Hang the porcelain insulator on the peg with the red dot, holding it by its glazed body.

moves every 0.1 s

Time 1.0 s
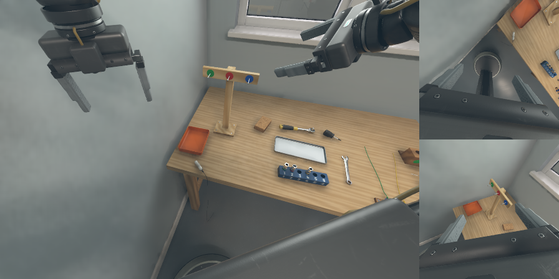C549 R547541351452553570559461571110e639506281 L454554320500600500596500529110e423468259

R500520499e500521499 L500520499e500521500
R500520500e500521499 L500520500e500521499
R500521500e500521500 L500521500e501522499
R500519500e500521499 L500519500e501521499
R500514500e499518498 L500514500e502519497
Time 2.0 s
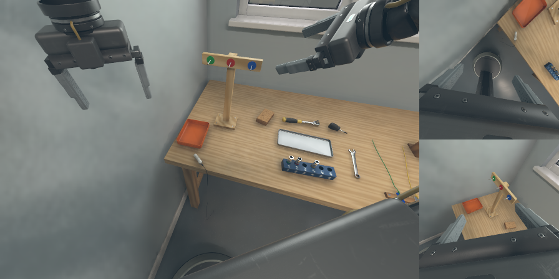C549 R548539351452553570559461571110e639506280 L454552320500600500596500529110e424469259

R503502506501501503500
R508503513502502506500
R515507521503503509500
R522511528504505511494
R527518534505508513500
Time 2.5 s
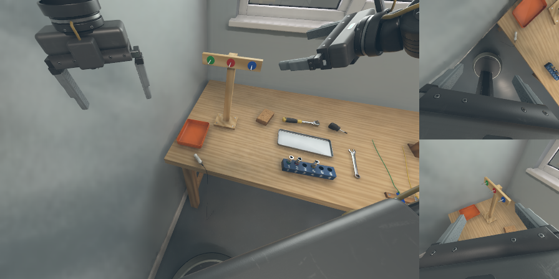C549 R555543360449543575568466565104e645521284 L454552320500600500596500529110e424469259

R528526536504510514488
R526534535503510513500
R523539532502510511494
R518544527500510509500
R513548523499510508494
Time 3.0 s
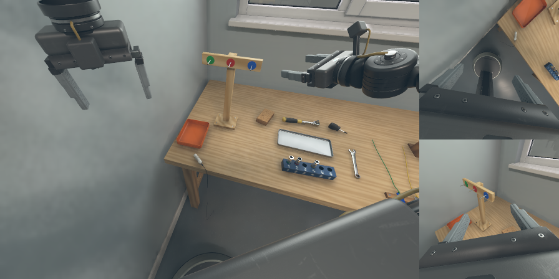C549 R566560376455531584583479552091e649555287 L454552320500600500596500529110e423469258

R507550520498510507500
R501552516497509506494e501486503
R498544511497507504500e496449511
R496537507496505502500e489442521
R494530505497503502500e484456527
